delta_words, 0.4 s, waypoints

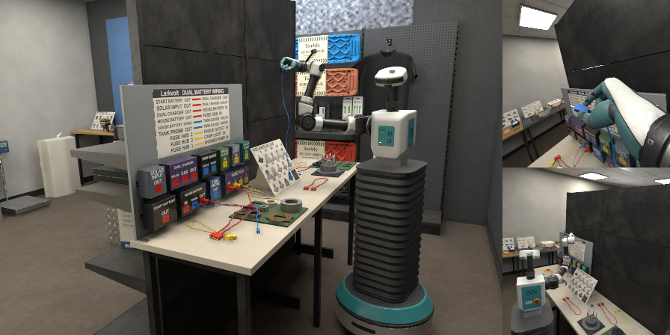R 173 -90 1984, -38 41 -83, -85 -52 13, 1, tips 16 35 124, 16 58 125, 7 45 63, -10 43 56, -22 41 51. Base. Camera 1453, 0 21 98, 100 2 0

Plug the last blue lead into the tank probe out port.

R left 5 down 13 away 5 tipnear 1 cw 19 close 1t503522492i504478491m500500500r500500499l501499501 B500500500
